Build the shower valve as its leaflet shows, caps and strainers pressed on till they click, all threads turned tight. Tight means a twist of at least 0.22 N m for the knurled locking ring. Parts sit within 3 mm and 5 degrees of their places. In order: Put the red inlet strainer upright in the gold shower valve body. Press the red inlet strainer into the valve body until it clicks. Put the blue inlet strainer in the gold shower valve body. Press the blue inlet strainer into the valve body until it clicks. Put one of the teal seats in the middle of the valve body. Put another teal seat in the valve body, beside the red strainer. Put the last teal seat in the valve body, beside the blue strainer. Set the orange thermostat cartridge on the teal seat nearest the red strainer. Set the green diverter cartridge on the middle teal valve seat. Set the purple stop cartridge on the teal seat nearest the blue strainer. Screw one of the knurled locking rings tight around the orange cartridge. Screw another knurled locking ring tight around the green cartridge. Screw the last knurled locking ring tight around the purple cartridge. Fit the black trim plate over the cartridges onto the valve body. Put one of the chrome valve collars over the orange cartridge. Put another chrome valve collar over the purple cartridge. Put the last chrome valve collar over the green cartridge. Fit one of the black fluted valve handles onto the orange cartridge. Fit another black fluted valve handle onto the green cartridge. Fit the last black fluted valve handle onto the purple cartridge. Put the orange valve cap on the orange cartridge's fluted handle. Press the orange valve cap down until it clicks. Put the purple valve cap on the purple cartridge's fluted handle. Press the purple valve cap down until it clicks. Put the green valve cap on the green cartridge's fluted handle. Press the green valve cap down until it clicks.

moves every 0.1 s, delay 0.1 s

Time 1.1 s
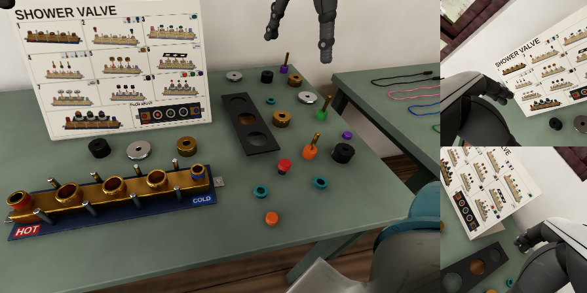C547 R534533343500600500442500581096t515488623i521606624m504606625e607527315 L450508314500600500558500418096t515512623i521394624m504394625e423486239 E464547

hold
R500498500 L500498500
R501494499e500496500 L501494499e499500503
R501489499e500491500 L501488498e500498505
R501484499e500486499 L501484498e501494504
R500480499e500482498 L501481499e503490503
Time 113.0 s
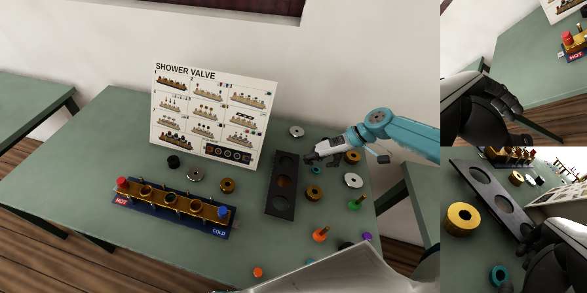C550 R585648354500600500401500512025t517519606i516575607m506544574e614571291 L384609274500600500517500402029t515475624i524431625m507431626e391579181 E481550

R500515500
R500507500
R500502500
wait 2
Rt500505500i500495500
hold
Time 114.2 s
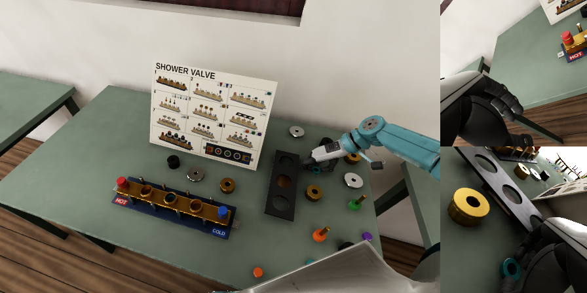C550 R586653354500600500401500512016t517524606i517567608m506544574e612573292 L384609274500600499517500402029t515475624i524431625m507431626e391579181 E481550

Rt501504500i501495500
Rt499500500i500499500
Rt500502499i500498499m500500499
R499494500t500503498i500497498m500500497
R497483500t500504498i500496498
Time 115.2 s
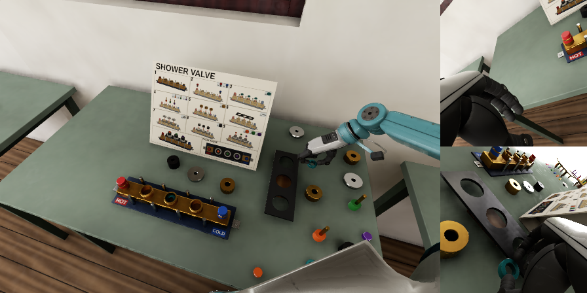C550 R573639352501600500400501509012t517527607i517565608m506544568e618564291 L384609274500600499517500402029t515475624i524431625m507431626e391579181 E481550

R448485490500496500500t500502498m500500497
R447489490500496500500m500501498
R446491490500496501500t500502499
R445493490500496501500
R446494490500496500500
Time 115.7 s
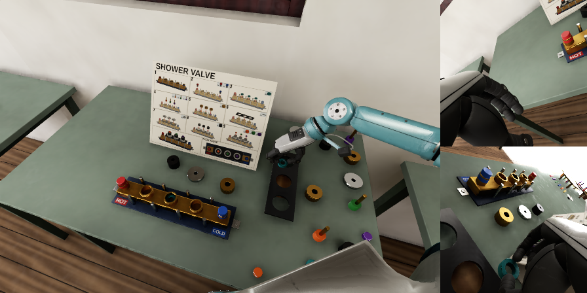C550 R545632346500600501400500502013t517527607i518565608m506544565e611569296 L384609274500600499517499402029t515475624i524431625m507431626e391579181 E481550

R446495490500496500500
R446496490500496501500
R446496490500496501500
R446496489500496500500e466512517
R445496489500496500500e463510517
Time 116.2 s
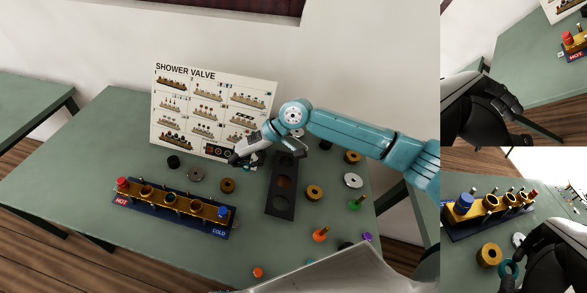C550 R518630341500600500400500495013t517527607i518565608m506545565e599576303 L384609274500600499517499402029t515475624i524431625m507431626e391579181 E481550

R446496490500496500500
R446497490500497500500
R446497490500497500500
R446497490500496501500
R446498490500496501500
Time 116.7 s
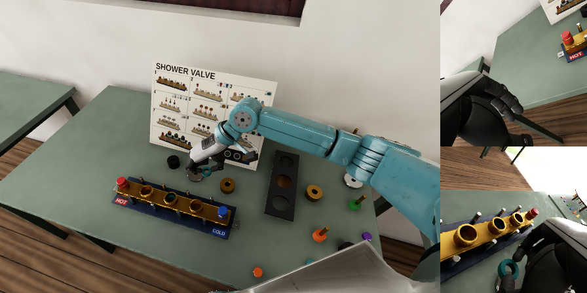C550 R486628335501600500401501487013t517527607i518565608m506545565e571582312 L384609274500600499517499402029t515475624i524431625m507431626e391579181 E481550

R446500489500496500500t500502498m500500501
R446501489500496500500t500503498
R447503490501496501500t500504498i501494498m500500499
R449507491501496501500i501493497m500500498
R458510492t500505498
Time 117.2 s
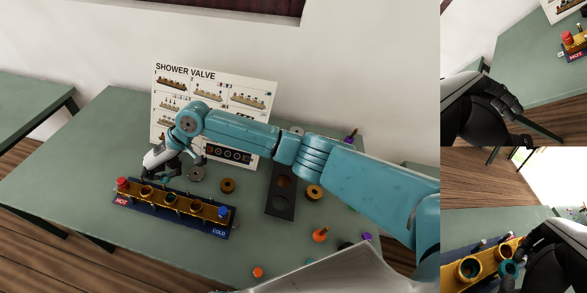C550 R457628330500600500402500480013t517527607i518565608m506545565e544581312 L384609274500600499517499402029t515475624i524431625m507431626e391579181 E481550

R471513494500498500500t500506497i501492496m500500498
R485512497
R495506499t500505497i501493497
R500502500t500503498i501495498
Rt500502498i501496498m500500501
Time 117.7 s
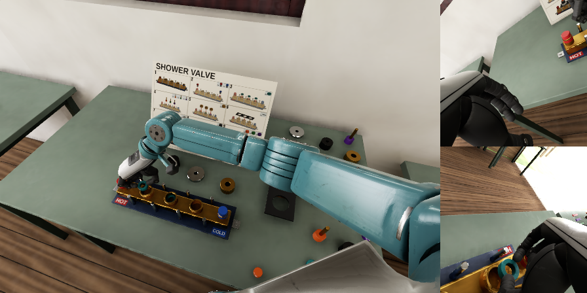C550 R446633328500600500403500477013t517527607i517565608m506545563e535580309 L384609274500600499517500402029t515475624i524431625m507431626e391579181 E481550

Rm500500502
R500502501499500500500m500500503
R500505501496500500500
R500508501495500500500
R500511502495500499500
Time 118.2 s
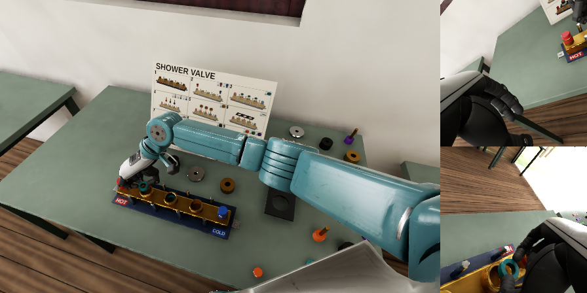C550 R446635328500600496403499477013t517527607i518565608m506545566e533580309 L384609274500600499517500402029t515475624i524431625m507431626e391579181 E481550

R500510501496500499500
R500507501e497497501
R500505500e500496503
R500503500e501497503
R500502500e500498501
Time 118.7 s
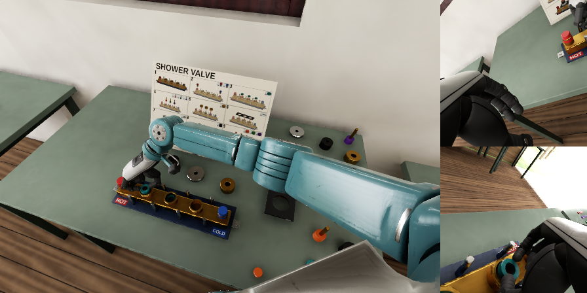C550 R446639328501600492403499477013t517527607i518565608m506545566e531579308 L384609274500600499517500402029t515475624i524431625m507431626e391579181 E481550

R500502500
R500502500
R500503500
hold
hold
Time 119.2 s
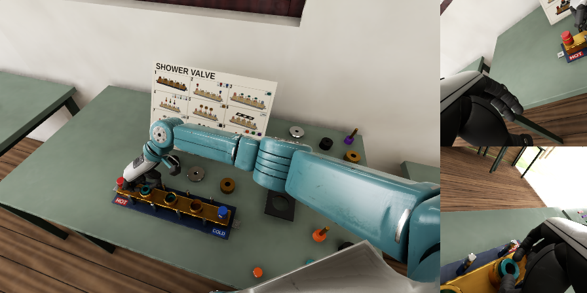C550 R446640328501600492403499477013t517527607i518565608m506545566e531579309 L384609274500600499517500402029t515475624i524431625m507431626e391579181 E481550

R500500500
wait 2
Rt500501499i500498499
Rt500500501i500499500
Rt500499500i500501500
Rt500498500i500502500
Rt500497500i500505500m500500501
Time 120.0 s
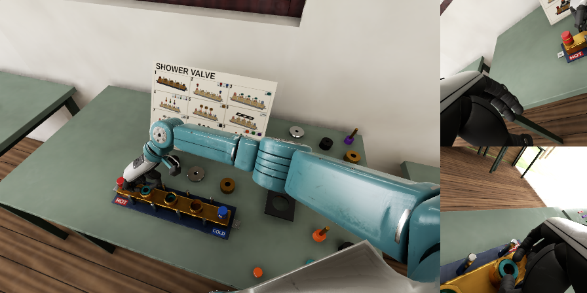C550 R446640328501600492403499477014t517526607i518566608m506545566e530579308 L384609274500600499517500402029t515475624i524431625m507431626e391579181 E481550

Rt499492500i499509500m500499504
Ri499508499m500500505
Rt499496499m500500506
Rm500500505
hold
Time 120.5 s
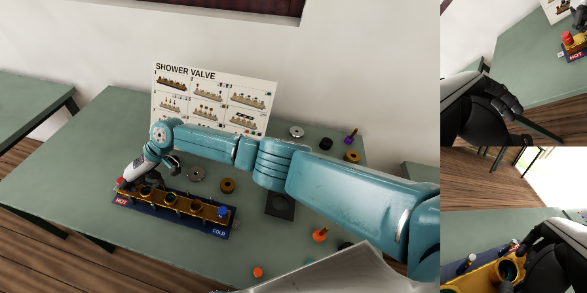C550 R446640328501600492403499477026t516519607i517575607m506544572e530579308 L384609274500600499517500402029t515475624i524431625m507431626e391579181 E481550

hold
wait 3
R501494500
R502483499
R510475496501498500500
R524472490501494500500
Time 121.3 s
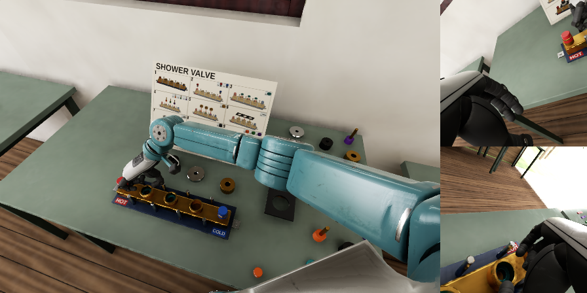C550 R447635328501600492403499477025t516519606i517575607m506544574e535578311 L384609274500600500517500402029t515475624i524431625m507431626e391579181 E481550

R536475485500490500500
R544483481500488500500
R548491479500487500500e548503505
R550496479500487500500e547502502
R550500479500487500500e546502498
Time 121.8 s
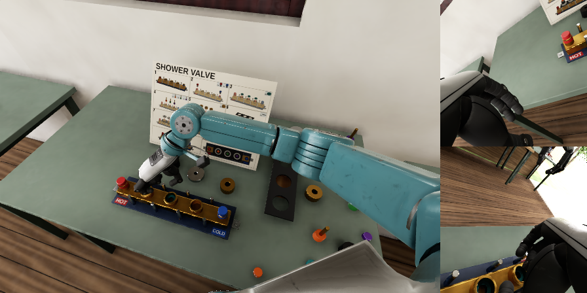C550 R468626319502600495409499459025t516519606i517575607m506544574e559580315 L384609274500600500517500402029t515475624i524431625m507431626e391579181 E481550

R550502478500487500500
R550504478500486500500
R550506479500486500500
R550507479500487500500
R550507479500487500500
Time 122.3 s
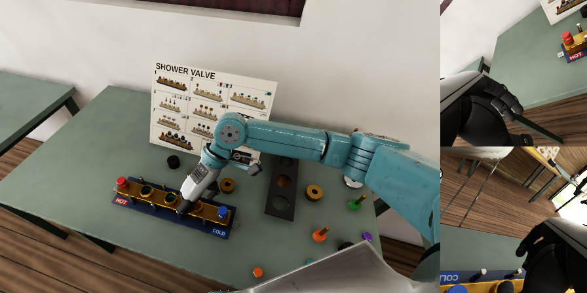C550 R492627309502600497420500440025t516519606i517575607m506544574e578580311 L384609274500600500517500402029t515475624i524431625m507431626e391579181 E481550

R549507479500487500500
R549507479500487500500
R549508479500487500500
R549508479500487500500
R549509479501487500500
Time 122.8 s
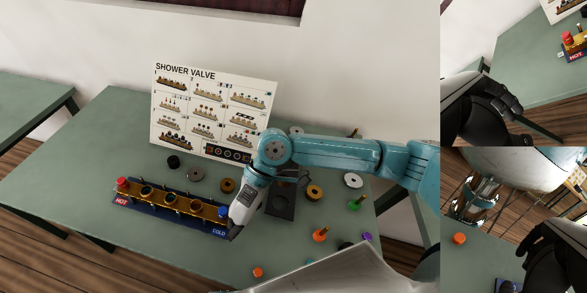C550 R519631297501600498437500423025t516519606i517575607m506544574e599575303 L384609274500600500517500402029t515475624i524431625m507431626e391579181 E481550

R548509479501487500500
R548510479500487500500
R548512480500487501500
R547514481500488501500
R544517481500488500500
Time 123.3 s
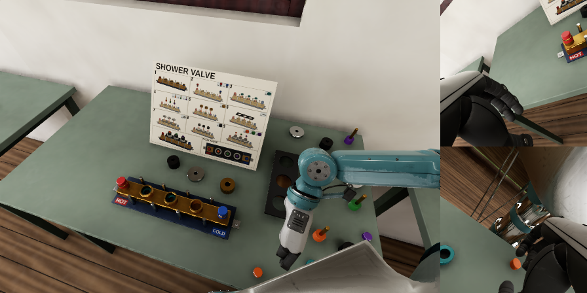C550 R545636286500600500457500410025t516519606i517575607m506544574e616565292 L384609274500600500517500402029t515475624i524431625m507431626e391579181 E481550

R535518485500490500500
R523518491500494500500
R512514496500497500500
R504507498
hold
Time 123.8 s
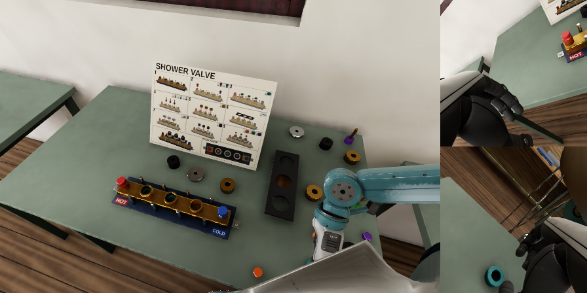C550 R561645279499600500471500404025t516519606i517575607m506544574e622560286 L384609274500600500517500402029t515475624i524431625m507431626e391579181 E481550

hold
hold
R500508500500500499500
R500517500
R500520501
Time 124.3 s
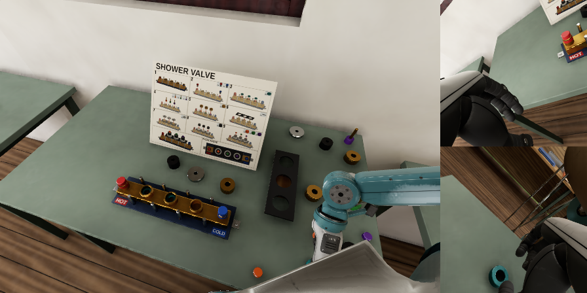C550 R561649279500600500471500404025t516519606i517575607m506544574e621562287 L384609274500600499517500402029t515475624i524431625m507431626e391579181 E481550

R499517501
R499510500
hold
hold
hold
Rt501505500i500495500
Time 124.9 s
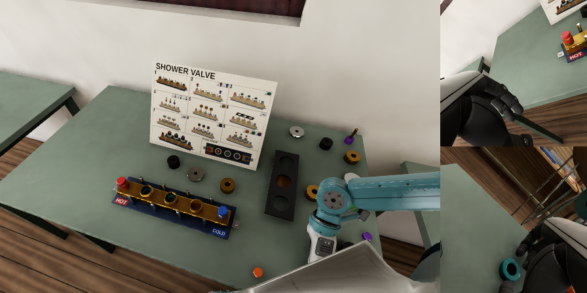C550 R561653279500600500471500404025t516519606i517575607m506544574e620565287 L384609274500600500517500402029t515475624i524431625m507431626e391579181 E481550

hold
Ri500495500
Ri501495500
Ri501495500
Rt500502500i500495500
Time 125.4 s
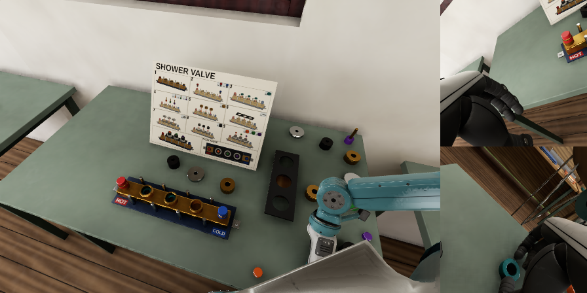C550 R561653279500600500471500404017t517524606i517568607m506544574e620565287 L384609274500600499517500402029t515475624i524431625m507431626e391579181 E481550

Rt500503500i500495500
Rt500504500i500495500
Rt500499500i500499500
Rt500502499i500498499m500500499
Rt500503499i500497498m500500497
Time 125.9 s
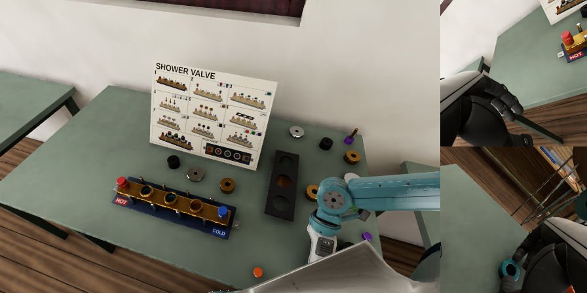C550 R561653279500600500471500404014t517525606i518564608m506544574e620565287 L384609274500600500517500402029t515475624i524431625m507431626e391579181 E481550

R500501500t501504499i501496499
R500495500i501495498m500500497
R499485500t500504499i501494498m500500497
R492474504500503500500t499504498i501494497m500500497
R482466509500507500500t499506497i501493497m500500497
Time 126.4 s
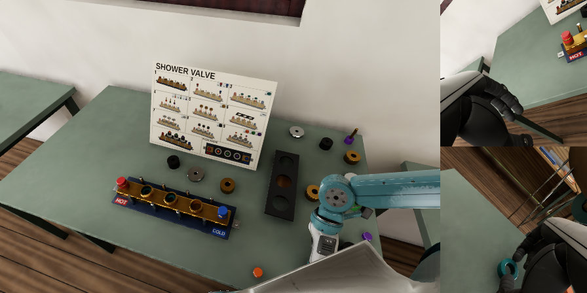C550 R560647280500600500469500405012t518527607i518564608m506544569e621562287 L384609274500600500517500402029t515475624i524431625m507431626e391579181 E481550

R472466514500511500500t499504498i501495498m500500497
R463472517500515500500t499503498m500500497e490502514
R458478519499517500500e485510516
R455483521499517500500e482515517
R454487522500518500500
